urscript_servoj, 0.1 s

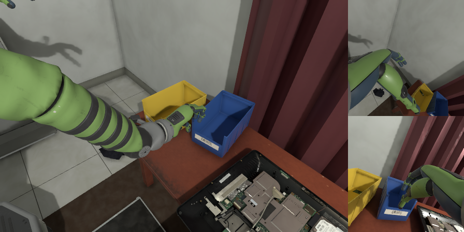R joints -4 67 -16 82 -6 -45 6, 889 -205 169, 62 13 -78, 79 -7 61, 34, tips 14 16 147, 24 65 144, 6 65 144. L joints -18 3 2 133 72 -40 1, 606 177 523, 69 -43 -58, -48 -87 6, 118, tips 15 27 141, 23 -110 144, 6 -110 144. Torso joints 283. Camera 533 -563 669, 45 58 -68, 78 -63 -1
servoj([-0.0765, 1.1759, -0.2856, 1.4360, -0.1009, -0.7826, 0.1129]) # right
rq_move(181) # right
set_thumb([0.014, 0.016, 0.147]) # right
set_index([0.024, 0.065, 0.144]) # right
set_middle([0.006, 0.065, 0.144]) # right
servoj([-0.3106, 0.0437, 0.0274, 2.3137, 1.2542, -0.6920, 0.0179]) # left
rq_move(0) # left
set_thumb([0.015, 0.027, 0.141]) # left
set_index([0.023, -0.110, 0.144]) # left
set_middle([0.006, -0.110, 0.144]) # left
set_torso([0.283])

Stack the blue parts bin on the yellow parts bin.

servoj([0.0340, 1.2758, -0.2357, 1.1928, -0.3573, -0.6604, 0.2487]) # right
rq_move(175) # right
set_thumb([0.015, 0.014, 0.146]) # right
set_index([0.023, 0.066, 0.144]) # right
set_middle([0.006, 0.067, 0.145]) # right
